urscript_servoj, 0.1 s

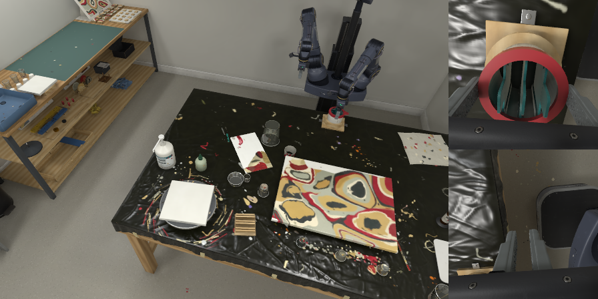R joints 3 -6 4 111 -20 76 -84, 329 -286 221, 0 0 -100, -100 0 0, 16. L joints -38 49 -18 78 -5 64 117, 512 6 104, 0 0 -100, -100 0 0, 105. Torso joints 410. Base. Camera 2231 -272 1441, -65 -20 -74, -29 96 -1
servoj([0.0566, -0.1029, 0.0664, 1.9292, -0.3538, 1.3296, -1.4709]) # right
rq_move(219) # right
servoj([-0.6567, 0.8470, -0.3197, 1.3534, -0.0916, 1.1108, 2.0443]) # left
rq_move(12) # left
set_torso([0.410])
set_base([0.000, 0.000, 0.0000])

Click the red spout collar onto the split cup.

servoj([0.0550, -0.1033, 0.0683, 1.9275, -0.3533, 1.3325, -1.4685]) # right
servoj([-0.6593, 0.8437, -0.3212, 1.3479, -0.0918, 1.1267, 2.0439]) # left
rq_move(34) # left
